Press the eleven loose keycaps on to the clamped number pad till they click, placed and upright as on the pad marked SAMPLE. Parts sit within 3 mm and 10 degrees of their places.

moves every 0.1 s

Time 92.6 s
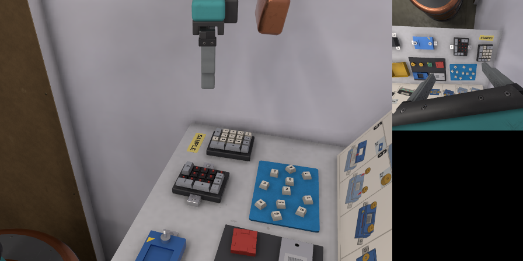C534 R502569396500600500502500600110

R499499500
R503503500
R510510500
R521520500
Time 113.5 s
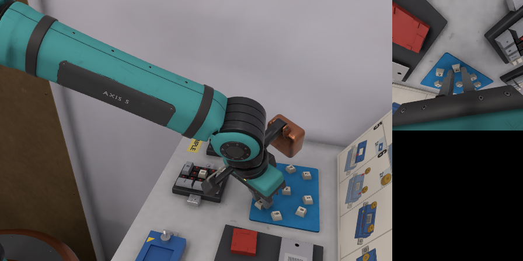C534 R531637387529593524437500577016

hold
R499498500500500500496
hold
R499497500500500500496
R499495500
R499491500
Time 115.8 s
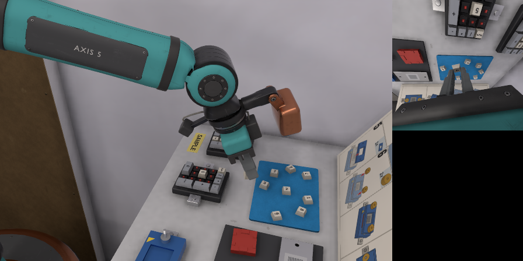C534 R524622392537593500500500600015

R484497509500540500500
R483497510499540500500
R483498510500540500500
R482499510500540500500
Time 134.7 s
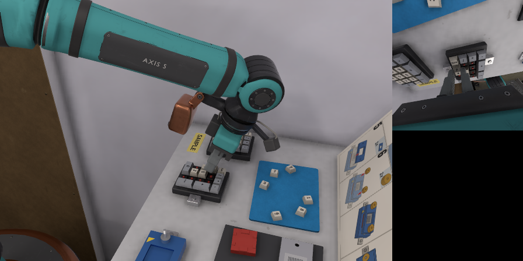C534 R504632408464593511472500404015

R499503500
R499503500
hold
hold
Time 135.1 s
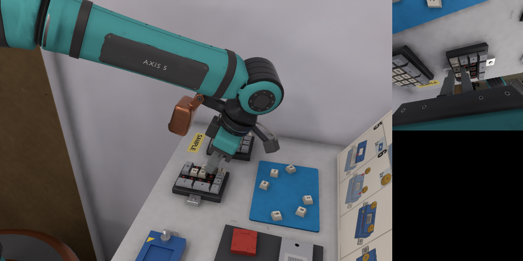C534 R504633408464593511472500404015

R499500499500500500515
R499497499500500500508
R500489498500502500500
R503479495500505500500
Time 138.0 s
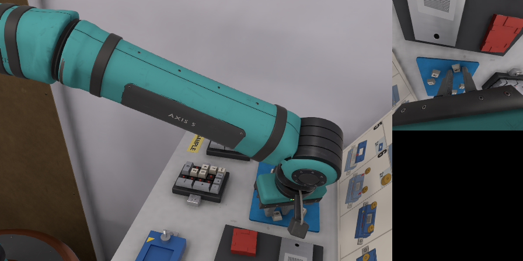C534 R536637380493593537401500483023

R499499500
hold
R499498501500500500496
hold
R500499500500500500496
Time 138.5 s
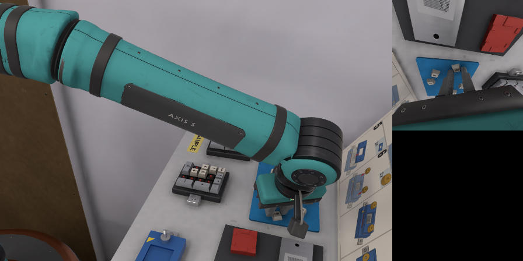C534 R536637380493593537401500484019

hold
R499499500500500500496
hold
R499497500500500499496
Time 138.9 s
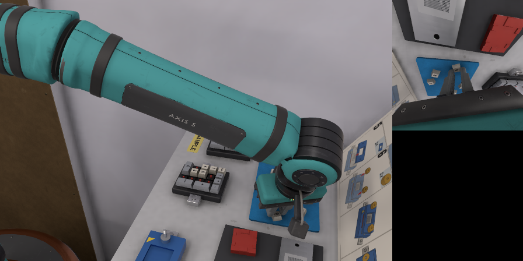C534 R536637380493592537401500484015

R499495500
R499490500
R499485500
R500481500
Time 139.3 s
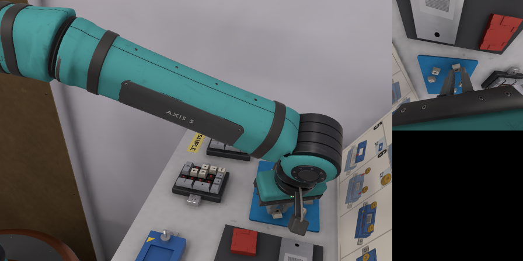C534 R536635380494593537401500484015

R499479500
R499483501
hold
hold
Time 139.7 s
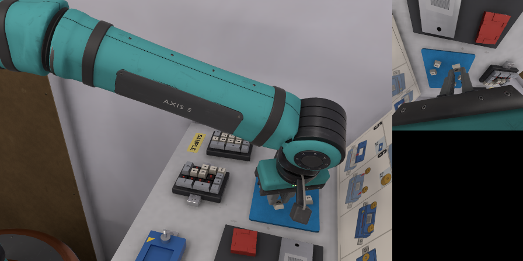C534 R536629380494593537401500483015

hold
R495491502500501500500
R490484506500503500500
R478479513499507500500
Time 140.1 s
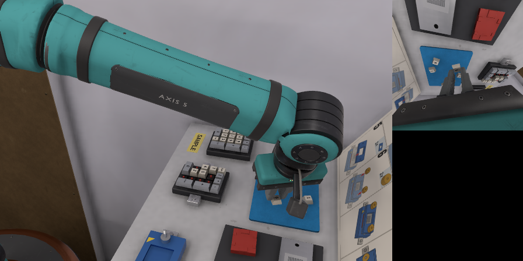C534 R534626381495593538401500486015

R467481520499512500500
R456486527500516500500
R450491531500518500500
R447496533500518500500
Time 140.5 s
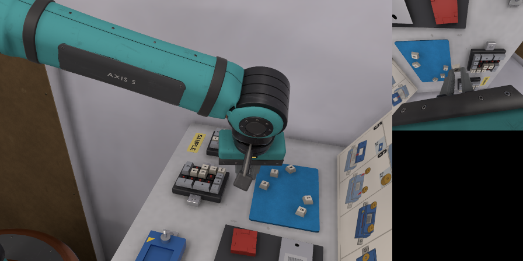C534 R519622391502593537400500505015

R446500532500518500500
R450504529501517500500
R457508524501515500500
R471513517501511500500
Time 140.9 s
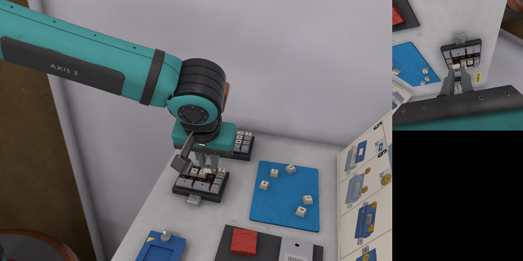C534 R502624400510593536403500526015

R483515510500506500500
R493511504
R497505501
hold
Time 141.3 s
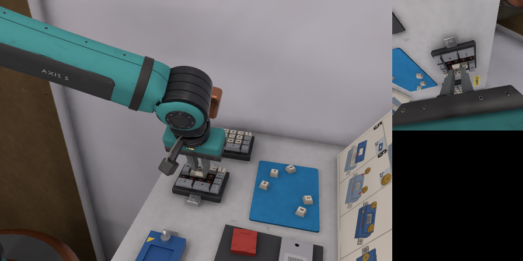C534 R499628402511593536404500529015

hold
hold
R499506500
R499512500
R499513500
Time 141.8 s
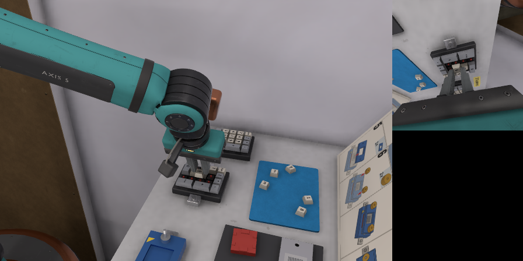C534 R499630402511593536404500529015

R500509500
R500504500
R499503500
R499503500
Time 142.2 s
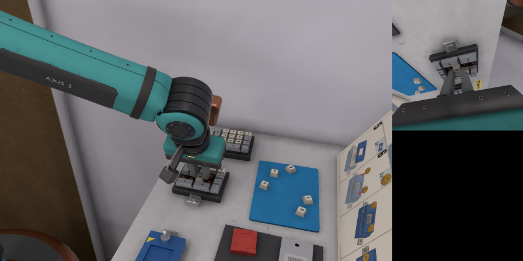C534 R499632402511593536404500529015

R499503500
R499502500
hold
hold
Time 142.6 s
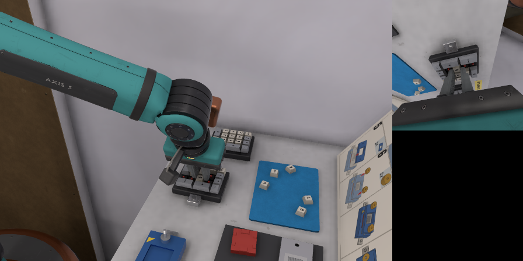C534 R499633402511593536404500529015

R499500500500500500515
R499497500500500500508
R500489500
R505480501
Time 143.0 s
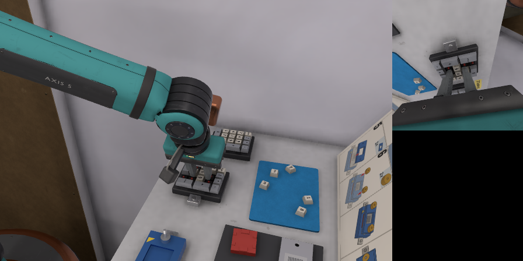C534 R499631402511593536404500529023

R516473503
R530471505
R546477507
R556485508500499500500
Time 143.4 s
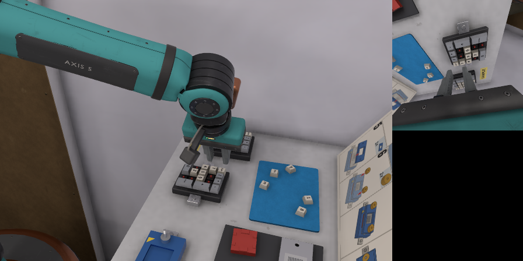C534 R511622404511593536404500529023

R562494509
R563499510
R558504509
R549509508
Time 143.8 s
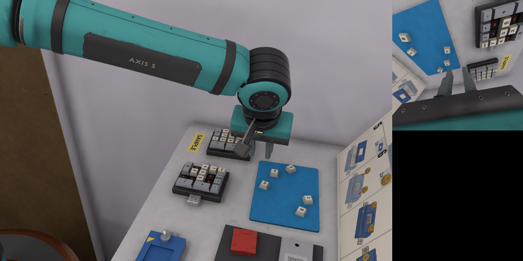C534 R533623408510593536404500528023

R533514505
R518516502
R506512500
hold
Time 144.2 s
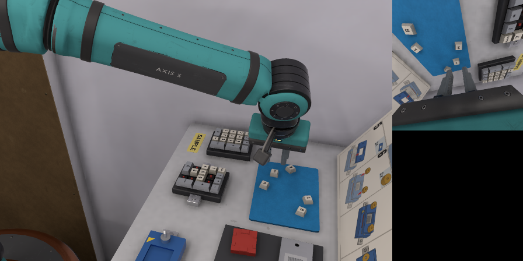C534 R540628409510593536404500528023

R500500500
hold
hold
R501507504
R502514509
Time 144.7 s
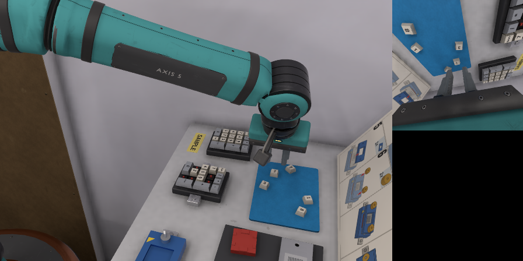C534 R540629409511593536404500528023

R503521510500501500500
R502520508
R500515504
R500510502
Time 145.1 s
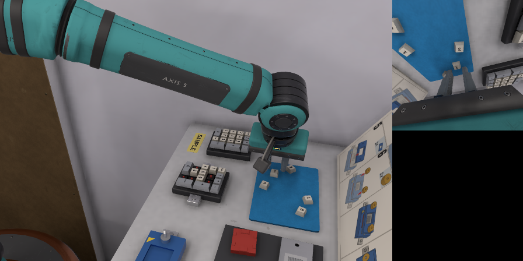C534 R541636412511593536404500529023

hold
hold
hold
R499498500500500500496
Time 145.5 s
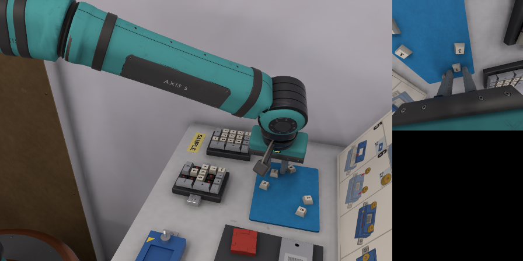C534 R541637412511593536404500529023

hold
R499499500
R499499499500500500496
hold
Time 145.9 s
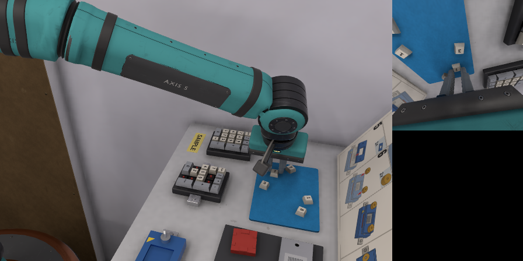C534 R541637412511593536404500529016

R499499499500500500496
R499499500
R499499500500500500496
R499497500
R499495500
R499490500
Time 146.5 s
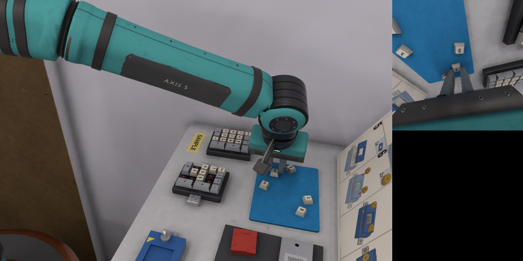C534 R541637412511593536404500529015

R499485500
R499481500
R499479500
R500482500
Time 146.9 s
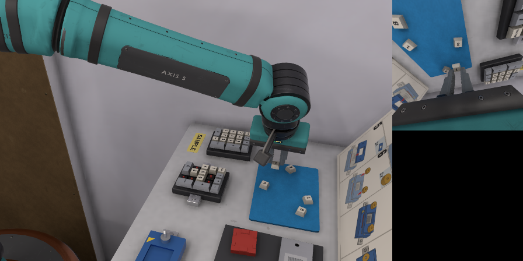C534 R541630412511593536404500529015

hold
R499496499
hold
hold
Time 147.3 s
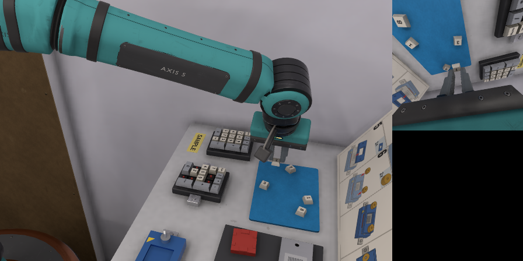C534 R541629412510593536404500529015

hold
R493491499
R485484498
R468479496
R453481494
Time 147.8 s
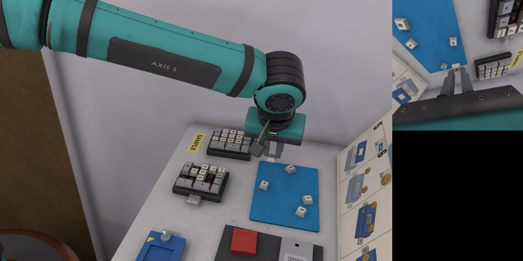C534 R537625412511593536404500529015

R439486493
R432491492
R428497491
R428500490
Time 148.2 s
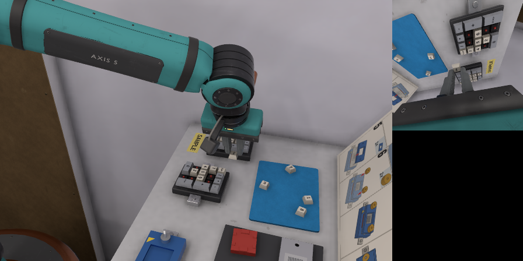C534 R514621408511593536404500529015

R433504491
R442507492
R458513495
R475516497
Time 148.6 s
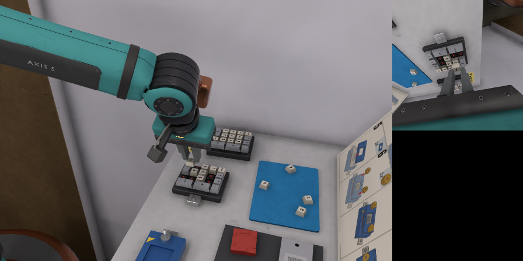C534 R493624405511593536404500529015

R489512499
hold
R498500500
hold
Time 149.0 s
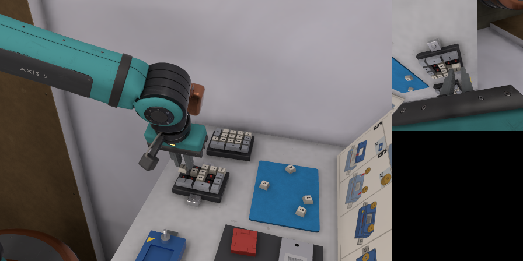C534 R490628405510593536404500529015

hold
R499505500
R499511500
R499513500
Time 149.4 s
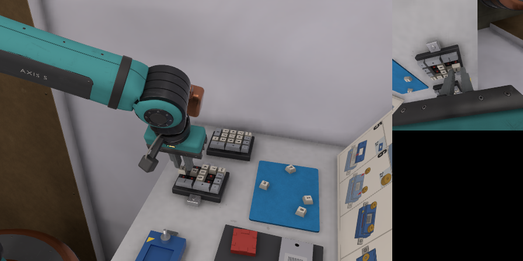C534 R490629405510593536404500529015

R499509500
R499505499
R499503499
R499503500
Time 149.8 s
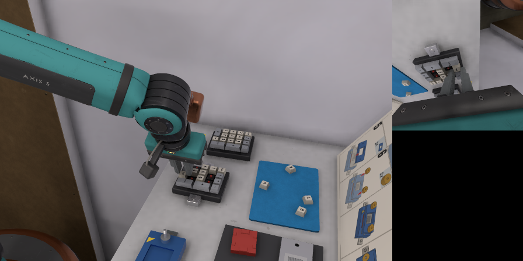C534 R490632405510593536404500529015

R499503500
R499502500
hold
hold
R499499500500500500514
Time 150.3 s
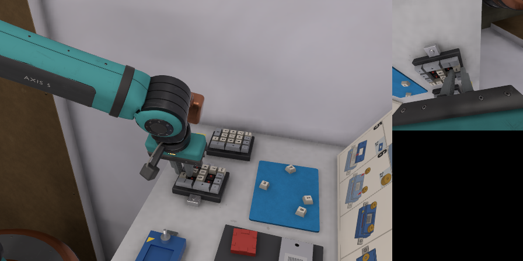C534 R490633405511593536404500529015

R499497500500499500508
R502488500
R507479501499497500500
R522473503498491501500
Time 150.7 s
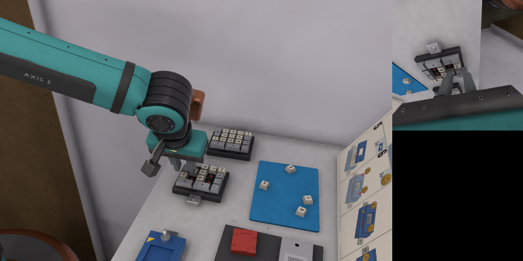C534 R491630405510593536404500527023

R537474505497485501500
R554480507496479501500
R563487509495475500500
R568493510494473500500
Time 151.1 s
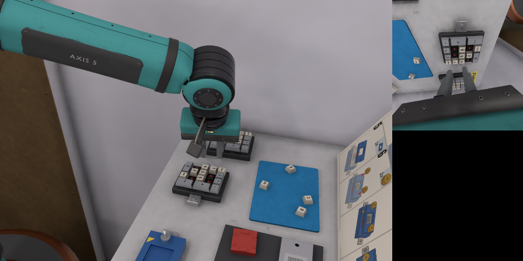C534 R508622408502595533400500505023

R570497510494472500500
R571500509494472499500
R570502509495473499500
R565505508495475498500
